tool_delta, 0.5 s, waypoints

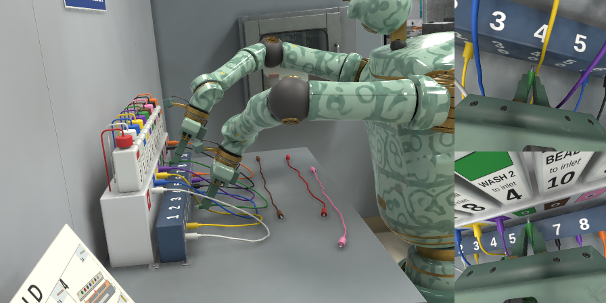R -176 360 1359, -50 86 -9, -3 8 100, 12. L -97 456 1243, -50 87 -1, -4 0 100, 12. Base. Camera 504, -2 25 97, 100 9 0

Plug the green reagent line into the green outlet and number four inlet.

R502500501500500500488 L502498503500500500488
